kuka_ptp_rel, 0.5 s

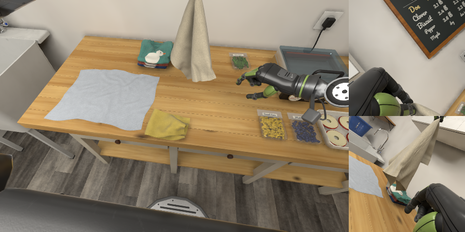R joints 60 69 -68 112 115 -24 -40, 493 -163 1039, 29 44 -85, 47 71 53, 25, tips 15 19 124, 15 74 125, 6 44 74, -10 40 66, -22 39 59. L joints 106 41 -77 112 52 -56 58, 553 34 1292, 53 -30 -80, -70 38 -60, 0, tips 15 -42 126, 16 -56 127, 7 -45 63, -10 -43 56, -22 -41 51. Torso joints 471. Base. Head 8 56. Camera 106 9 1427, 55 8 -83, 14 -99 0

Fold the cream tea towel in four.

R: PTP_REL {A1 -6.19, A2 2.04, A3 3.42, A4 2.38, A5 6.17, A6 2.70, A7 -8.09}
R: GRIP(24.5)
L: PTP_REL {A1 0.54, A2 0.26, A3 0.86, A4 -0.82, A5 1.49, A6 0.99, A7 -1.49}
